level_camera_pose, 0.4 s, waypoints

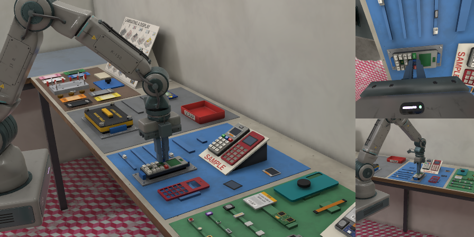R -84 578 1197, 0 100 0, 89 0 46, 8. Base. Camera 631, -3 36 93, 100 7 0
R479645549500600500589500546008 B500500500

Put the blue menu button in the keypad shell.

R479646549500600500589500546008
